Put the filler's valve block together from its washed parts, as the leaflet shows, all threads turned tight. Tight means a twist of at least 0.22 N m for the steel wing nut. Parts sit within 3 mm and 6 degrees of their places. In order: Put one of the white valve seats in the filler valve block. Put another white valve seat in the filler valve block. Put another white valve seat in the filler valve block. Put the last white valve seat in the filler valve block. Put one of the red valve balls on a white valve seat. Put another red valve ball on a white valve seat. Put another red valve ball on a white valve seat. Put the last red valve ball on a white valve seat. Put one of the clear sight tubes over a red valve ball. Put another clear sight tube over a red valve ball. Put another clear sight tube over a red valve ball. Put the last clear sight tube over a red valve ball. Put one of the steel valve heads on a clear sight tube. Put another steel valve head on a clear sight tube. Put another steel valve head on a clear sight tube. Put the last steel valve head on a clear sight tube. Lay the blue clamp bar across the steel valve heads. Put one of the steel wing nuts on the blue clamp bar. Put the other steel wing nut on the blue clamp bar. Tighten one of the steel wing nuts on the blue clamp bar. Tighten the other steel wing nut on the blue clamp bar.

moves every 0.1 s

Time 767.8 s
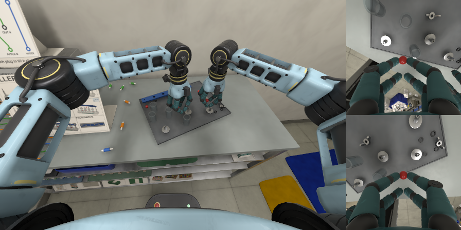C552 R543601349500600500600500492013t519485631i519515632m481509630r481491630e597550295 L510598337507599490582500558013t519514631i519484632m481489630r481509629e438543305 E500552

R502485482500563500500 L502481498503562501500
R502485482500563500500 L502482498503562500500
R503486483499563500500e509493493 L501485498503562500500
R504487484499563500500e507491494 L499489498503561499500
R504488485499563500500 L498491499503561499500e504495499
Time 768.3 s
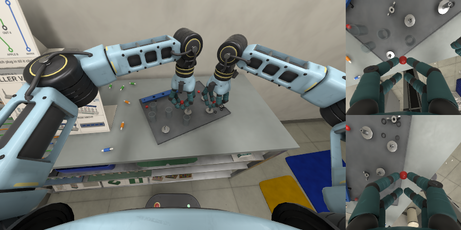C552 R544595342500600501548501412013t519486631i519515632m481509630r481491630e602548292 L510591337498600492593499464013t519514631i519484632m481489630r481509629e444540305 E500552

R504489485499563500500 L498492498502560499500
R504488485499563500500 L498491499502553498500
R503489485499563500500 L499492498501542498500
R502490488500563500500 L498494499501526498500
R501493490500563500500 L499497499501512498500
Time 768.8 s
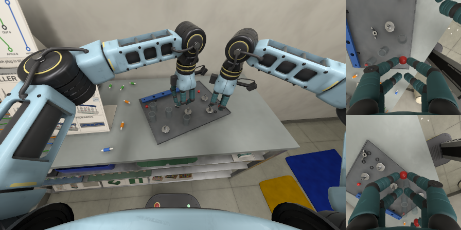C552 R546590336500600501452500412013t519486631i519515632m481509630r481491630e606545288 L510587337496600498544500410013t519514631i519484632m481489630r481509629e443539305 E500552

R500494492499563500500 L499499499501503498500
R499494493499562500500 L500500499501500498500
R498494493499554500500 L501500499501500497500
R497495493500544500500 L502499498t500497499i500508497
R497496495500527500500 L501499498
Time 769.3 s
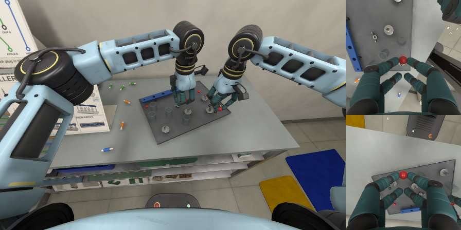C552 R546587332500600500402500482013t519486631i519515632m481509630r481491630e607544287 L511587337500600499541499409013t519514631i519484632m481489630r481509629e442539305 E500552

hold
R499499498
hold
hold
hold
B501505504
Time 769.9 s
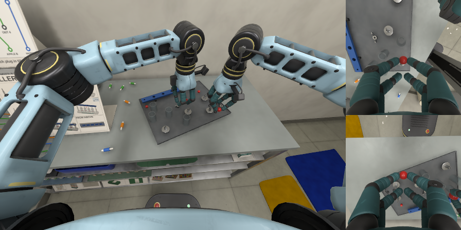C552 R546587332500600500400500493013t519486631i519515632m481509630r481491630e607544287 L511587337500600499541499409013t519514631i519485631m481489630r481509629e442539305 E500552

B502513511
B503522518
B504531526
B505540533
B506547538
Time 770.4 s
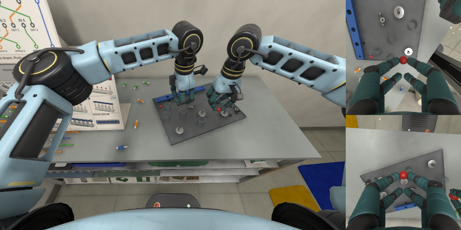C552 R545587332500600500400500493013t519486631i519515632m481509630r481491630e605544288 L510587337500600499541499409013t519514631i519485631m481489630r481509629e440539305 E500552

B506553543
B507559548
B507563552
B507566555
B507568556
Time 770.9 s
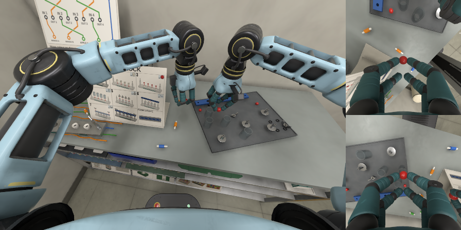C552 R546587332500600500400500493013t519486631i519515632m481509630r481491630e606544287 L511587337500600499541499409013t519514631i519485631m481489630r481509629e441539304 E500552

B507568556
B507567555
B507565553
B507561550
B506556547
